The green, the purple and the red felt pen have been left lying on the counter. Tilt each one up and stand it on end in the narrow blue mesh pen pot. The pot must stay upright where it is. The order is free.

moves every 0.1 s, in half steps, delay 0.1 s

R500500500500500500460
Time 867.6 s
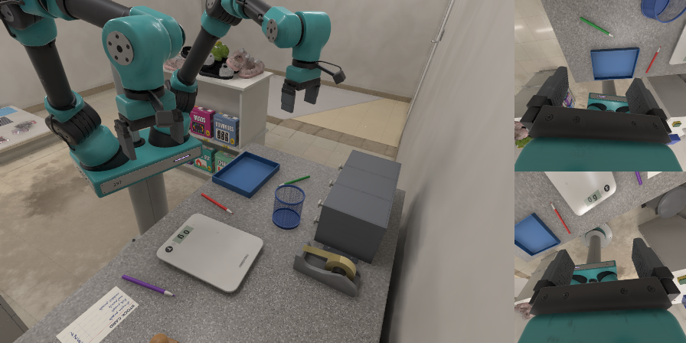C535 R447578377500600500430500429094 L529577444500600499429499429094

R503508490500500500460
R505520473500500500460
R508536455500498500460
R510546440500494500460
R515558427500490500466
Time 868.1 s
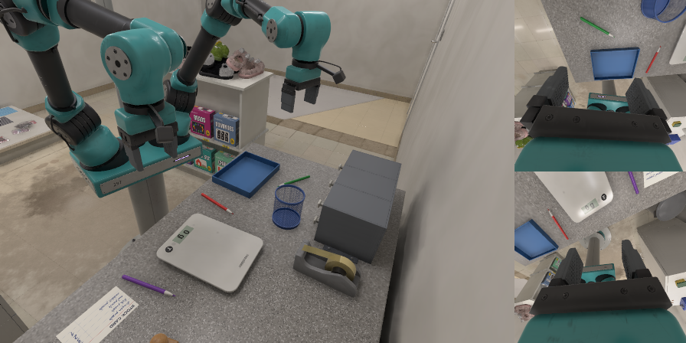C535 R448584369499600501431500428059 L529577444500600499429499429094

R514568423500488500500
R514576423500484500500
R514578425498482500500
R513582432498480498500
R512588438498478498500
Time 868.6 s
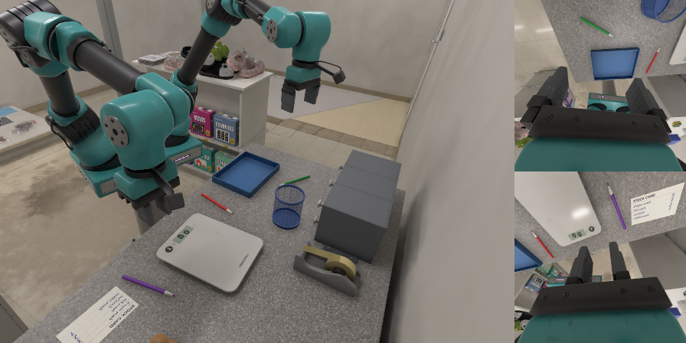C535 R452603349499600501441500419030 L529577444500600499429499429094

R509594448498474500500
R509600460498472500500
R505596473500472500500
R502586486500476500500
R501568494498484498500
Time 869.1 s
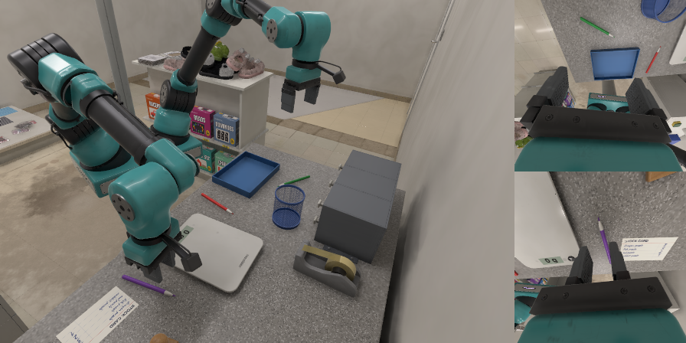C535 R454629338499600501463501407030 L529577444500600499429499429094

R502550498498492498500
R500530500
R500512500
R500502500500500500500
hold
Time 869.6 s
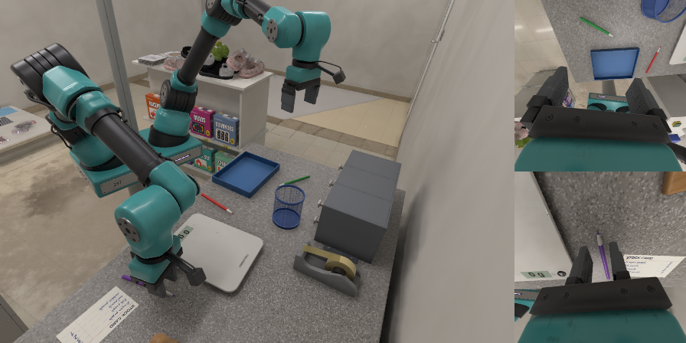C535 R454639337500600500468500405030 L529577444500600499429499429094

hold
R498502500
R496506503
R494508503500498502500
R494508503
R496510503
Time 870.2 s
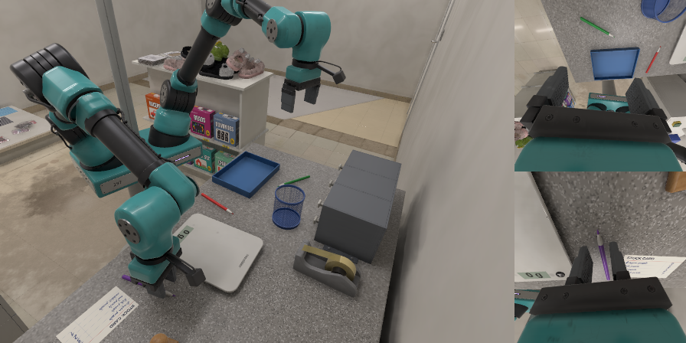C535 R453640338499600500469500405030 L529577444500600499429499429094

R500510500
R504510499
R506510497
R506510497
R506508499
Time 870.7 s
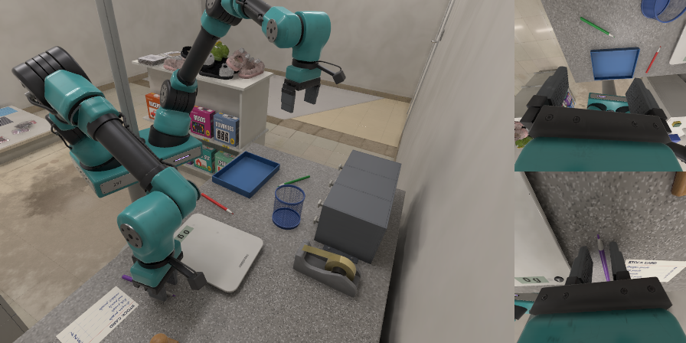C535 R454643338499600500469500405030 L529577444500600499429499429094

R506508499
R506508497
R506508497
R506508497
R506510499
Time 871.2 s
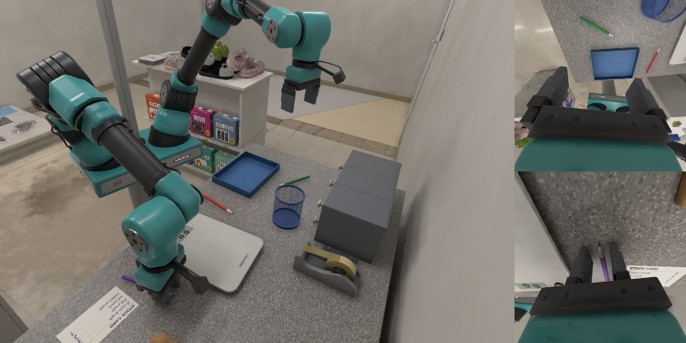C535 R455645337499600500469500405030 L529577444500600499429499429094

R506510499
R500500500
hold
hold
hold
hold
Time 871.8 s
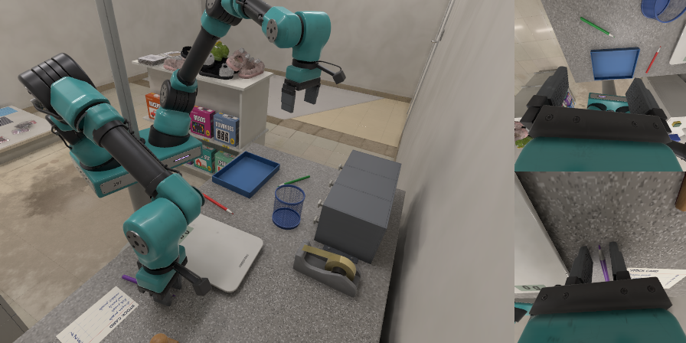C535 R456646337499600500469500405030 L529577444500600499429499429094

hold
R500500500500500500470
hold
hold
hold
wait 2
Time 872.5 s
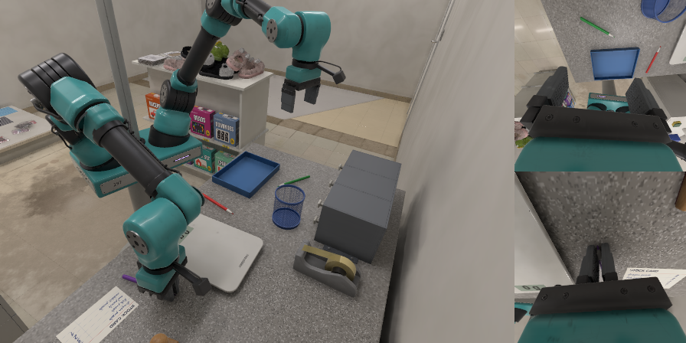C535 R456646337499600500469500405008 L529577444500600499429499429094

hold
R500484500
R500462500502500498500
R503438504503496492500
R507424505504492485500
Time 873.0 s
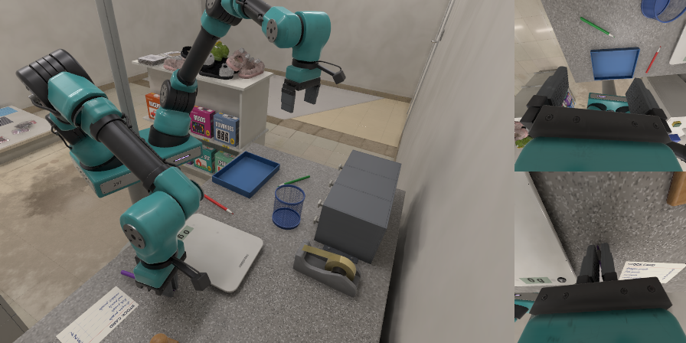C535 R456640337501600501470501405008 L529577444500600499429499429094

R513416510505488477500
R522416515508486471500
R529418524508484467500
R536420530506484467500
R545424538506484467500
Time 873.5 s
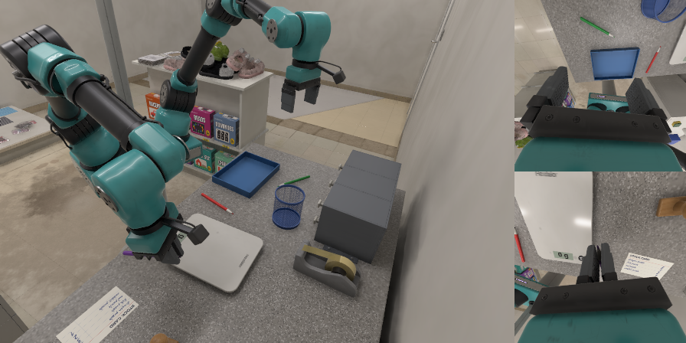C535 R462618342525596507484512402008 L529577444500600499429499429094

R555430547505484465500
R562434554503486465500
R568440560502486467500
R573448565502486467500
R575456567502488467500
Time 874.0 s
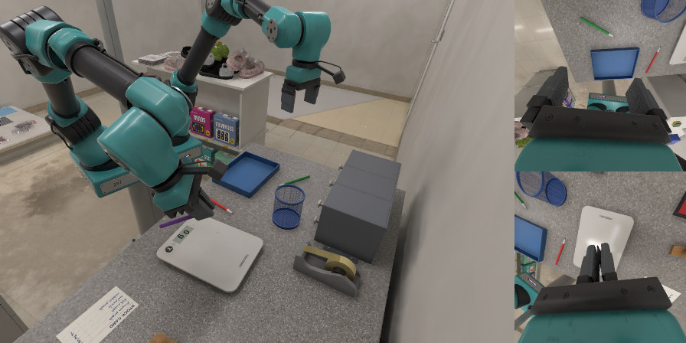C535 R478599356552584515502517401008 L529577444500600499429499429094

R578462568500490470500
R580466570500490470500
R582472570500490472500
R582476568498492472500
R582480570498492470500
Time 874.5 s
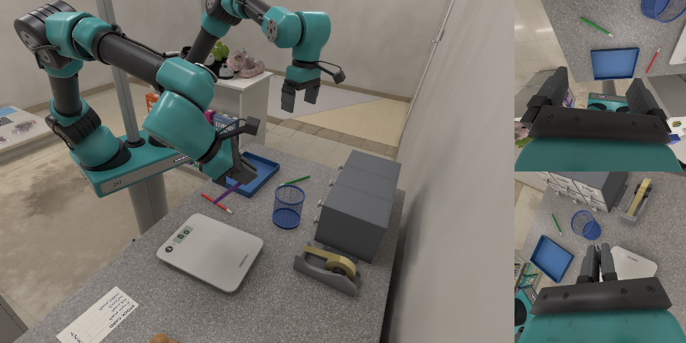C535 R500590375571567521516514402008 L529577444500600499429499429094

R582482572498492470500
R584488570498492470500
R584492570496492468500
R577494560496494468500
R567500550496496472500
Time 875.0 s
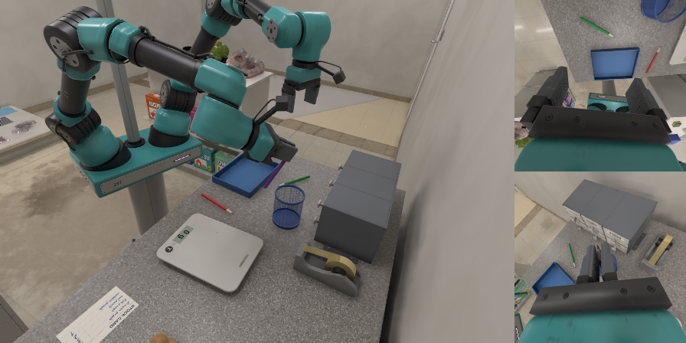C535 R523586394586544525526505404008 L529577444500600499429499429094

R553504535497496480500
R539506523501498490500
R522506511
hold
hold
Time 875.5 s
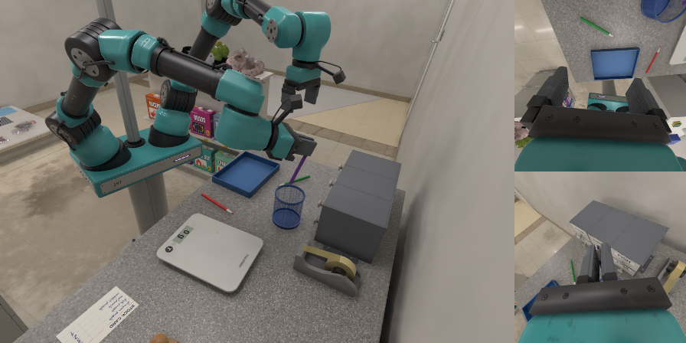C535 R534587401590534527528501404008 L529577444500600499429499429094

hold
R496520499
R494542499498500500500
R494560497
R491570495
R489576493
